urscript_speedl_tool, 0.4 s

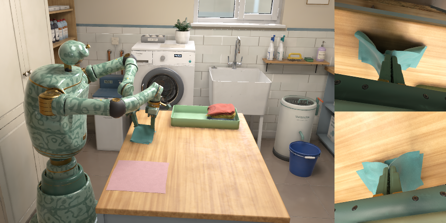R -73 706 1608, -7 100 1, -13 0 -99, 3. L -168 704 1626, 25 97 -4, 15 0 99, 2. Base. Camera 778, 0 36 93, 100 -1 0

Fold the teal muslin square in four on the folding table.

speedl(in_tool([-0.001, -0.001, -0.028, 0.00, -0.02, 0.00]), a=5) # right
rq_move(243) # right
speedl(in_tool([-0.008, 0.000, -0.025, 0.01, 0.02, 0.00]), a=5) # left
rq_move(255) # left
set_base([0.000, 0.000, 0.000])
